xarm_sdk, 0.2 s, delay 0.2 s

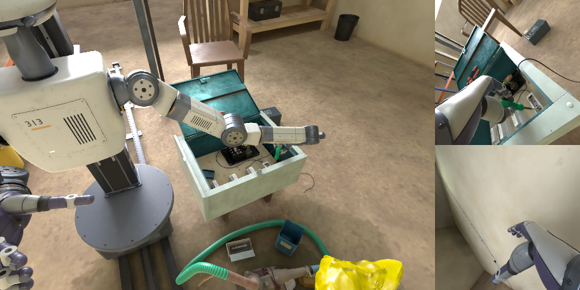R 498 53 923, 46 89 1, 80 -43 41, 96, tips 15 -12 123, 21 106 124, 4 106 125, -13 107 122, -28 104 102. L 136 763 394, -6 -23 -97, 100 -8 -5, 9, tips 14 -34 125, 23 -55 124, 6 -60 126, -10 -43 56, -22 -41 51. Base. Camera 702 199 1200, -65 27 -71, 41 91 -2
right.set_servo_cartesian([498.1, 53.1, 922.6, 88.1, -65.7, 154.0])
right.set_gripper_position(850)
right.move_thumb(15.0, -12.0, 123.1)
right.move_index(21.1, 105.6, 124.2)
right.move_middle(4.0, 106.3, 125.3)
right.move_ring(-12.5, 106.7, 121.6)
right.move_little(-28.1, 104.4, 102.2)
left.set_servo_cartesian([136.2, 762.9, 394.2, -177.3, 13.8, 86.1])
left.set_gripper_position(80)
left.move_thumb(14.5, -33.6, 124.6)
left.move_index(23.4, -54.8, 123.9)
left.move_middle(6.2, -60.4, 125.6)
left.move_ring(-10.0, -42.7, 55.7)
left.move_little(-22.2, -41.5, 50.8)
base.move(0.0, 0.0, 0.0)

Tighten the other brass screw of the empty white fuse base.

right.set_servo_cartesian([498.2, 53.2, 922.7, 88.2, -65.7, 154.0])
left.set_servo_cartesian([138.6, 759.3, 393.0, -177.5, 13.8, 51.9])
left.set_gripper_position(0)
left.move_thumb(14.2, -43.2, 121.8)
left.move_index(22.8, -53.4, 123.7)
left.move_middle(6.1, -52.7, 122.7)
left.move_ring(-10.2, -43.0, 56.3)
left.move_little(-21.8, -41.5, 50.9)
